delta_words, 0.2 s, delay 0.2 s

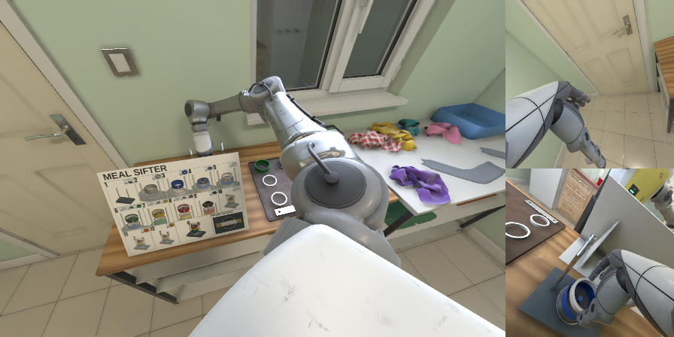R -186 524 549, 0 100 0, 25 0 -97, 44, tips 11 7 134, 17 85 136, 7 49 68, -11 47 60. L -620 254 -161, 0 100 0, 78 0 -62, 104, tips 9 10 133, 25 -112 135, 6 -113 135, -11 -113 131. Base. Head -51 45. Camera 626, 0 71 70, 100 0 0

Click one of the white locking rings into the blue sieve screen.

R down 8 close 15t500513499i501487498m500499501r500500500 L tipaway 0 B500500500 E501500
